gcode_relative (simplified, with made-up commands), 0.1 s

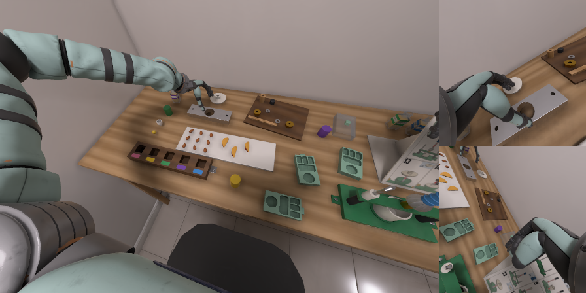R 442 -297 232, -2 -1 -100, 92 39 -2, 0, tips 18 37 68, 14 41 104, 5 37 62. L 602 232 80, 0 -37 -93, -100 3 -1, 72, tips 13 3 104, 20 -82 105, 5 -82 105. Base. Head 17 46. Camera 173 24 468, 51 21 -84, 29 -96 -6

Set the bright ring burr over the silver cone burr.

T2 G91 G1 X0.3 Y0.2 Z-0.5 A-0.1 B0.1 C-0.1 S72.0
